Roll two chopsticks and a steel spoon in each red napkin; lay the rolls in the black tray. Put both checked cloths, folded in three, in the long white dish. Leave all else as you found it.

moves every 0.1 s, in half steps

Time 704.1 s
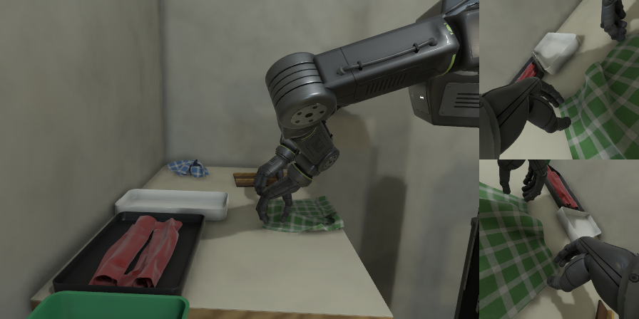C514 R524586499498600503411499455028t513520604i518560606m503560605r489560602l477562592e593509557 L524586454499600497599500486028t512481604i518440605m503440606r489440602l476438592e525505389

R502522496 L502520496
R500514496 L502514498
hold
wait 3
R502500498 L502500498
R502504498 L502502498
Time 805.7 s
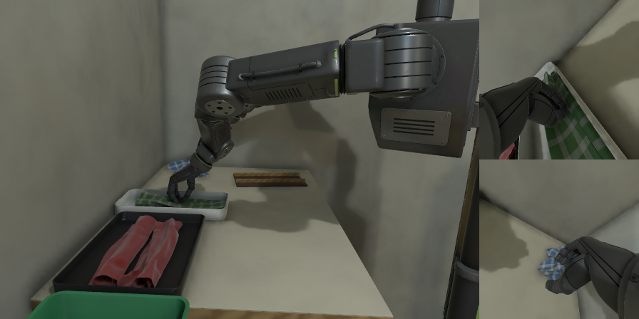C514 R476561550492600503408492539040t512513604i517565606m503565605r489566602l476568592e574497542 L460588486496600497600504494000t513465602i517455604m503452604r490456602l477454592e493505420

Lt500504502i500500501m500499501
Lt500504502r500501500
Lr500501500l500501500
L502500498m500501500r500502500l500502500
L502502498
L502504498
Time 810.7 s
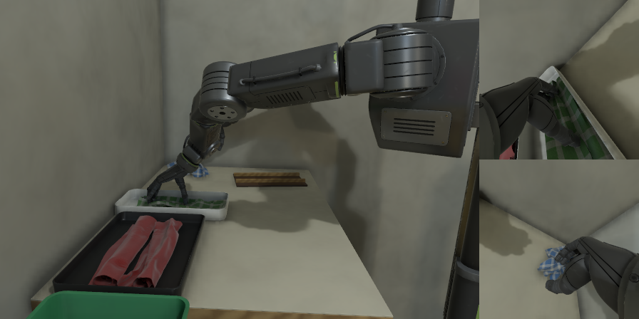C514 R476561550492600503408492539040t512513604i517565606m503565605r489566602l476568592e574497542 L450588486496600497600504494081t513509603i518412605m504411605r490411602l477413586e493508421

L500488498500502500500
L500478498t500497500
L502468498498504500500t500501500
R502498498 L503458494498504500500t500503500
L503448492500508500500t500501501i500502501m500503500r500502500l500502501
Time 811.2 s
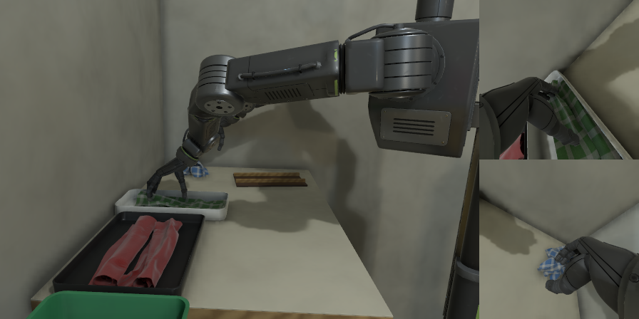C514 R476561550492600503408492539040t512513604i517565606m503565605r489566602l476568592e574497542 L450583486496600497600504491081t513508604i518412605m504411605r490411602l477413586e492505420

L506440487500512500500t500501500i500501500m500502500r500501500l500501501
L511436477500518502500t500498501m500501500e482454453
L516438468500524502500t500497501r500504500l500502501e481450443
L519444460500528502500t500491502i500503501m500501500r500505500l500503502e482452435
L521452456500530502500t500498500i500503501m500503500r500502500l500501501e486458432
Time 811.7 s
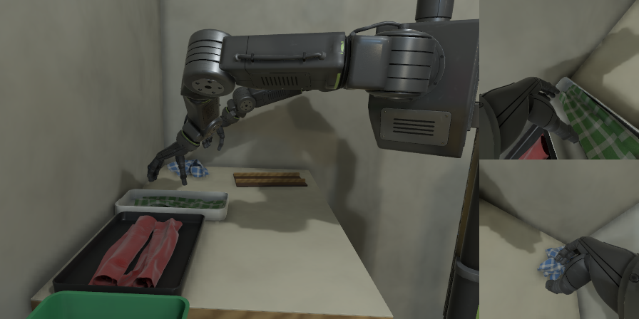C514 R476561550492600503408492539040t512513604i517565606m503565605r489566602l476568592e574497542 L452571481494600497597505478079t513505605i518414605m504413605r490416602l477417588e488495409

L524460455502530502500t500496501i500505501m500501500r500504500l500502501e489466428
L526466453502528502500t500504499i500500499r499500500l500501500e492472431
L528468453502528502500t500501500i500500499m499500500r500502500l500501501
L528474451500528502500t500495501i500501501m500502500r500502500
L528474451502530502500t500499499i500504500m500503500r500503500l499501500
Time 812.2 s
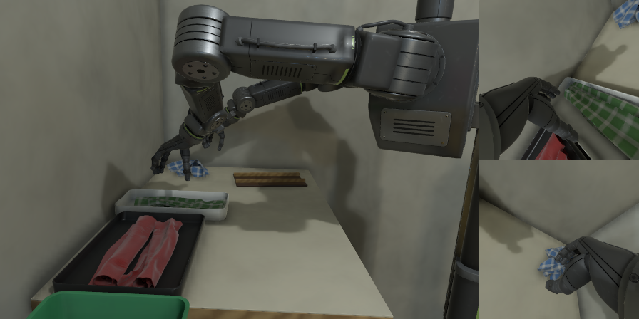C514 R476561550492600503408492539040t512513604i517565606m503565605r489566602l476568592e574497542 L458564471491600500589508456073t513502606i518417606m503416605r490419602l477419589e487488393

L526478451502530502500t500498499i500505500m500505500r500503500
L528482451502530502500i500502499m500505500r500503500l500502501
L528486451500528502500t500498500i500503500m500505500r500503500l500502501
L530488449500528500500t500499500i500501500m500500499r500503500l500503501e513504427
L529488447502528500500t500492501i500504501m500501500r500503500l500503501e517510424
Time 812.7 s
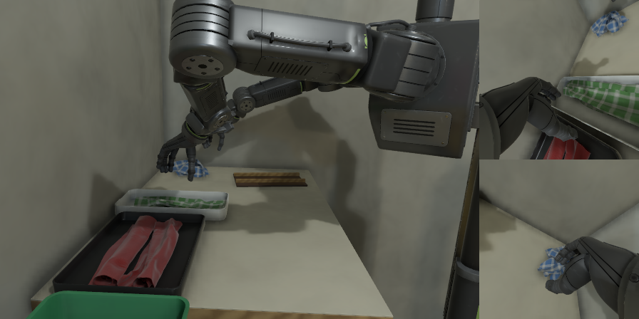C514 R476561550492600503408492539040t512513604i517565606m503565605r489566602l476568592e574497542 L463560460490599503578510438066t513500605i518423606m503421605r489424602l477423591e488487377

L527488447502530500500t500498500i500502500m500503500r500503500l500502501
L529490445504530500500t500497500i500503500m500505501r500503500l500502501
L531490445504530500500t500499499m500505500r500503500l500503501e528512423
L531492445504528500500t500498500i500503500m500505500r500503500e532514423
L531492443504528499500t500497500i500503500m500505500r500503500l500503500e538518422
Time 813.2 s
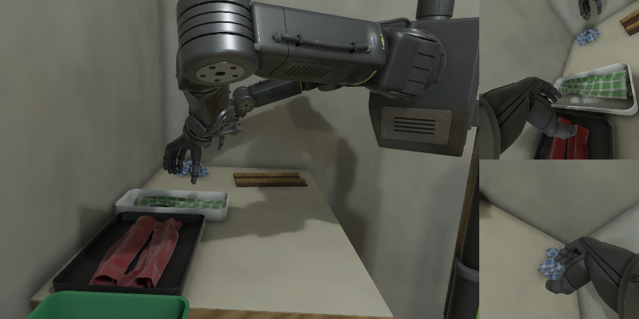C514 R476561550492600503408492538040t512513604i517565606m503565605r489566602l476568592e574497542 L469558449491599508562512423056t513495605i518427606m503427605r490428602l477426592e494489359

L529494445504528499500t500496500i500503500m500504500r500503500l500502500e539516432
L528494451504526499500i500503500m500504500r500503500l500503500e538516438
L525496457502522500500t500497500i500504500m500503500r500503500e534516450
L523498462502518500500t500496500m500503500r500503500l500503500
L518498470502514500500t500496500i500504500m500503500r500503500
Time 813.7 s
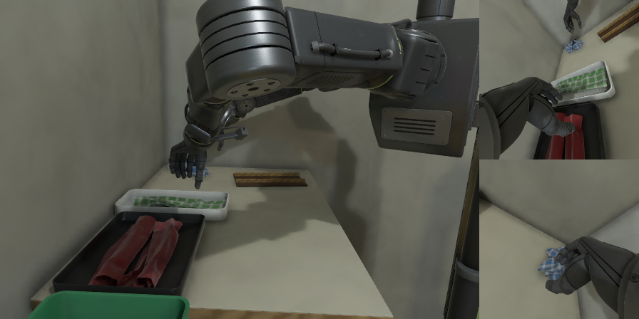C514 R476561550492600503408492539040t512513604i517565606m503565605r489566602l476568592e574497541 L474558439492599511548514414045t513490605i518432606m504433605r490432602l477431592e502492345

L513498477502512498500t500498500i500501500m500501500l500502500
L510498487t500492499i500505499m500503499
Lt500498500i500501500m500501500
L504498499
Li500499500
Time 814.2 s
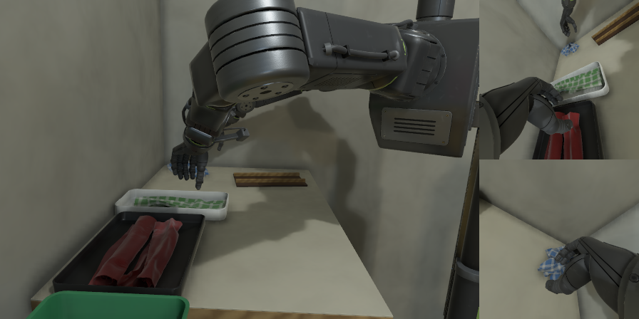C514 R476561550492600503408492539040t512513604i517565606m503565605r489566602l476568592e574497541 L476557437494599513545514412039t513486605i518434606m504435605r490434602l477432592e505493342

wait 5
L504498500
hold
hold
R502506502502500502500t500502500i500498500m500499500r500498500
R498514504503500506500t500506500i500494500m500495500r500494500l501496500
R493526509505500509500
R489534511505498511500t500505500m500495500l500496500
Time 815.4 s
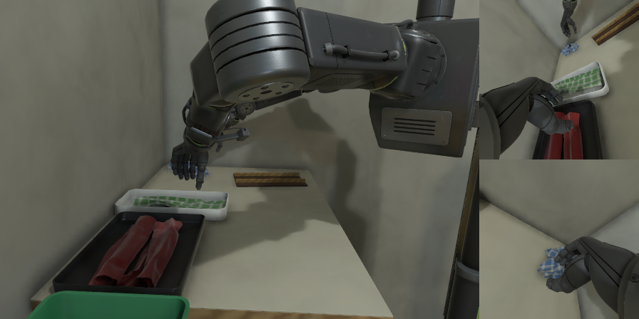C514 R475563551490599505408489538031t512517605i517561606m503562605r489561602l477565592e574499541 L476557437494599512545514412039t513486605i518434605m504435605r490434602l477432592e505493342

R486540512506498513500i500497499m500499500r500498500l500496500
R486542512506496515500t501509498i500494498m500498499
R487544510508496515500t500502500i500498500m500499500
R487544508508496513500t501507499i500497500m500498500
R485542508508496513500t500496501i500503501m500499501
